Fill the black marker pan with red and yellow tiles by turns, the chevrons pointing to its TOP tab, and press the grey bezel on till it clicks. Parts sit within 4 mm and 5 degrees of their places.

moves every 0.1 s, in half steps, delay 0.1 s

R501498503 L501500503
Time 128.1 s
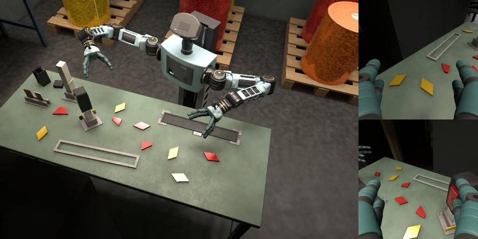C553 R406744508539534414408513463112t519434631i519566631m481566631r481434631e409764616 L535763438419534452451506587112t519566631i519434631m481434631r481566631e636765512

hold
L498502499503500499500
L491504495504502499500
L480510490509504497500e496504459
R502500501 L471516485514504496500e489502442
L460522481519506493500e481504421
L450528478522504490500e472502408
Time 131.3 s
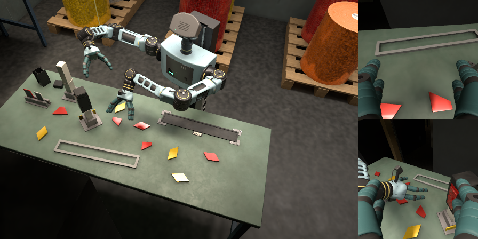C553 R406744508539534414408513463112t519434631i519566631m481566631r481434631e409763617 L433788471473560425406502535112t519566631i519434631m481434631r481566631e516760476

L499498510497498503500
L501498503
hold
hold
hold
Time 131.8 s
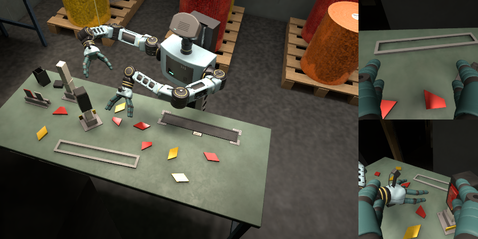C553 R406744508539534414408513463112t519434631i519566631m481566631r481434631e409763617 L432787474473557423406500534112t519566631i519434631m481434631r481566631e514760478

hold
L506498502
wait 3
B500499500
B499491504
B496478510
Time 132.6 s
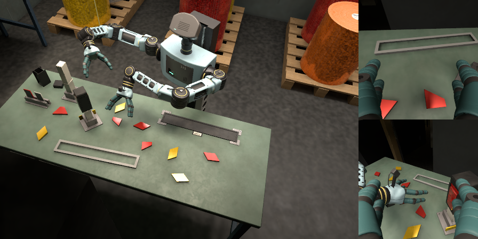C553 R406744508539534414408513463112t519434631i519566631m481566631r481434631e409763617 L432787474472557423406500534112t519566631i519434631m481434631r481566631e514760478

B494465517
B494457519
L499498504 B494457519
B495466515
B497481509
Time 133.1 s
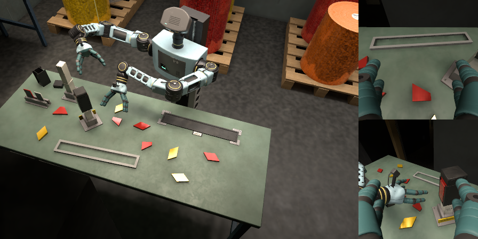C553 R394745515545533417411513457112t519434631i519566631m481566631r481434631e391763623 L423787483478557421404501528112t519566631i519434631m481434631r481566631e505760492

hold
hold
hold
hold
hold
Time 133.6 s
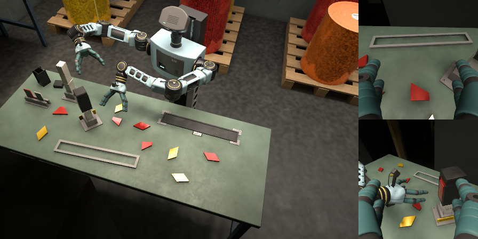C553 R394744514545534417411513457112t519434631i519566631m481566631r481434631e390763623 L423787482478557421404500527112t519566631i519434631m481434631r481566631e504760492

hold
hold
hold
hold
hold
L502518501t500493500i500507500m500507500r500493500e500502500
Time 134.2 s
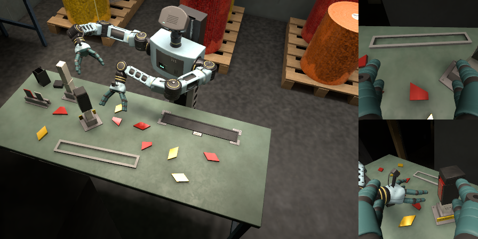C553 R394744514545534417411513457112t519434631i519566631m481566631r481434631e390763623 L423787482478557421404500527112t519566631i519434631m481434631r481566631e504760492

L504540501t500488500i500512500m500512500r500488500e500500500
L504566501t500488500i500512500m500512500r500488500e499496502
L504582501t500489500i500511500m500511500r500489500e497504503
L502578501t500489500i500511500m500511500r500489500
L502564501t500498500i500502500m500502500r500498500
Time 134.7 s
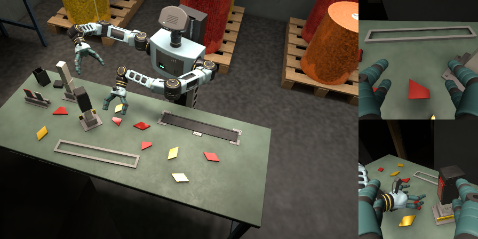C553 R394744514545534417411513457112t519434631i519566631m481566631r481434631e390763623 L423798482478557421404500527088t519552631i519447631m481447631r481553631e504759492

L504540501t500491501i500514501m500514501r500486501
L504520501t500497500i500504500m500504500r500496500
hold
Lt500498499i500504499m500504499r500496499
Lt500488499i500518498m500518498r500482498
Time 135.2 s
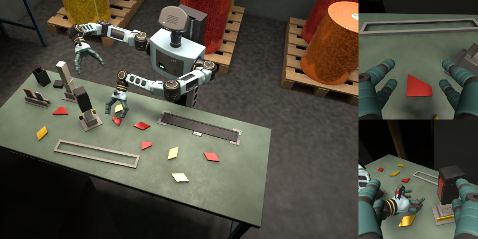C553 R394744514545534417411513457112t519434631i519566631m481566631r481434631e390763623 L423804483478557421404500527072t519544632i519456632m481456632r481544632e504762493

Lt500496500i500506500m500506500r500494500
L502500501t500503500i500496500m500496500r500504500
L502504501
L501510503
L501512503
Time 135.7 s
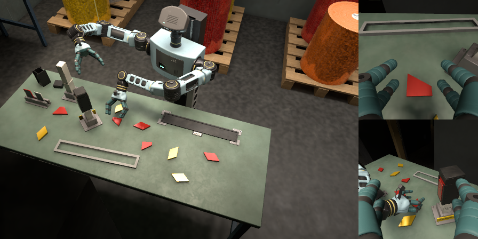C553 R394744514545534417411513457112t519434631i519566631m481566631r481434631e390763623 L423805483478557421404500527068t519543631i519458631m481458631r481542631e503762493

L501512503
L502512501499498502500
L502512501
L502514501
L502514501500498500500
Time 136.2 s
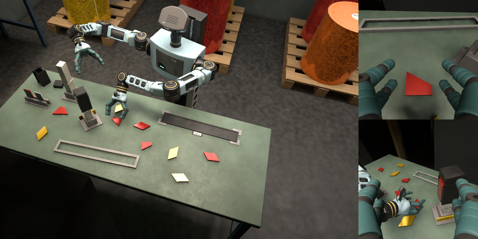C553 R394744514545534417411513457112t519434631i519566631m481566631r481434631e390763623 L423808483478557421404500526071t519544631i519456631m481456631r481544631e503764493

L502512501
L502512501
L501512503
L503512503500498500500
L504512501
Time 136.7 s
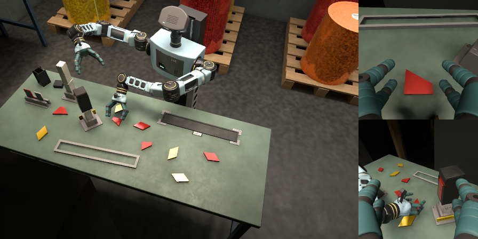C553 R394744514545534417411513457112t519434631i519566631m481566631r481434631e390763623 L423811483479557421403500526071t519544631i519456631m481456631r481544631e502765494

L504512501
L502514501
L502514501
L502512501
L502510501
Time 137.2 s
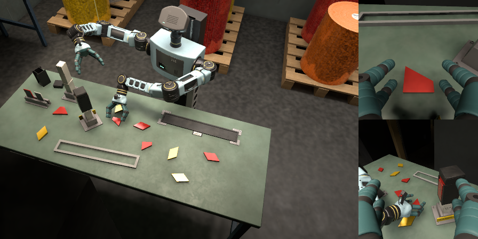C553 R394744514545534417411513457112t519434631i519566631m481566631r481434631e390763623 L423814483480557421403500525071t519544631i519456631m481456631r481544631e502767495

L502510501
L502508501
L502508501
L504506501
L504506501
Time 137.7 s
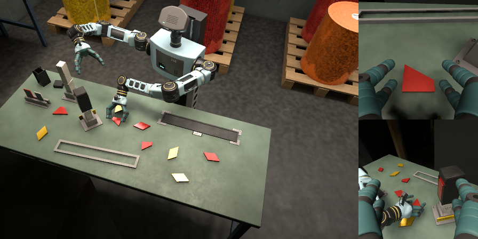C553 R394744514545534417411513457112t519434631i519566631m481566631r481434631e390763623 L423816483480557420403500525071t519544631i519456631m481456631r481544631e502768495

L504506501
L502506501
L502506501
L502506501
L502498501
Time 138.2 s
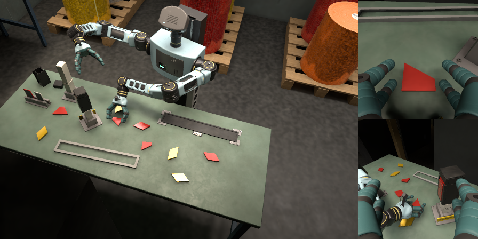C553 R394744514545534417411513457112t519434631i519566631m481566631r481434631e390763623 L423817483480557420403500525071t519544631i519456631m481456631r481544631e502768495

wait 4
Lr500501500
hold
hold
L504494499
hold
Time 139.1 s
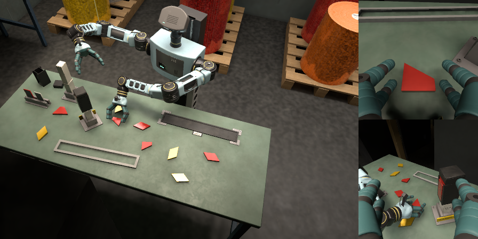C553 R394744514545534417411513457112t519434631i519566631m481566631r481434631e390763623 L423817483480557421403500525071t519544631i519456631m481456631r481544631e502768495

hold
hold
L502498501
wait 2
Rt500511500i500490500m500490500r500510500 Lt500490500i500510500m500510500r500490500
Rt500512500i500488500m500488500r500512500 Lt500488500i500511500m500511500r500489500
Rt500511500i500489500m500489500r500511500 Lt500488500i500511500m500511500r500489500
